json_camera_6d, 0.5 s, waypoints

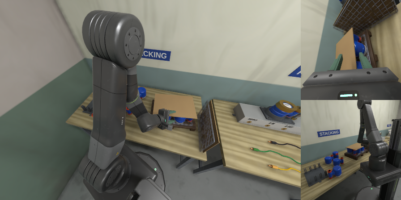R 147 106 648, 75 -4 66, -8 99 15, 52. Base. Head -53 49. Camera 751, 0 -65 -76
{"arm": {"position": [0.147, 0.106, 0.648], "rotation": [0.660, 0.162, -0.734, -0.076, 0.986, 0.150], "gripper": 0.052}, "base": [0.000, 0.000, 0.000], "head": [-0.925, 0.856]}

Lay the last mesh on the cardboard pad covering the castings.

{"arm": {"position": [0.150, 0.094, 0.630], "rotation": [0.663, 0.177, -0.728, -0.111, 0.984, 0.138], "gripper": 0.052}, "base": [0.000, 0.000, 0.000], "head": [-0.924, 0.856]}
